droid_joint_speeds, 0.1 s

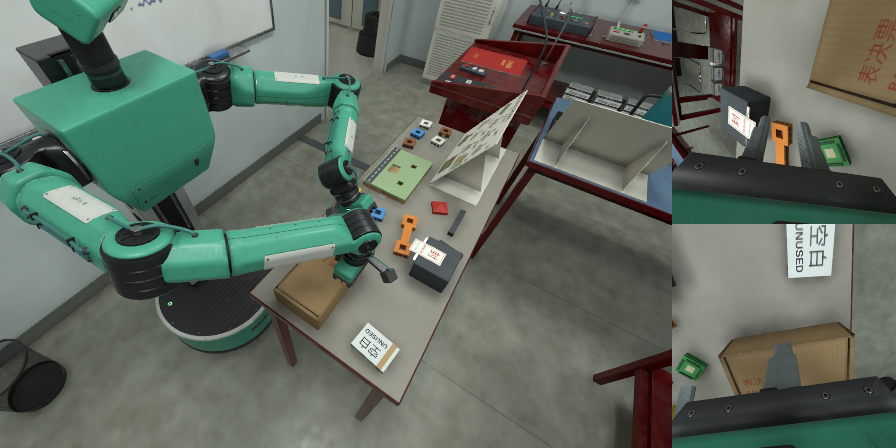R joints 96 0 -107 57 -75 79 55, 695 57 141, 0 0 -100, 0 -100 0, 0. L joints 78 49 -87 113 44 -71 -20, 656 220 133, 62 0 -78, -78 1 -62, 34. Torso joints 614. Base. Camera 847 -276 826, -33 53 -78, 83 56 3

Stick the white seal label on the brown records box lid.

[0.00, 0.00, 0.00, 0.00, 0.00, 0.00, 0.00, 1.00, -0.14, 0.21, -0.10, -0.28, -0.66, 0.66, 0.05, 0.69, 0.001, 0.000, 0.000, 0.00]
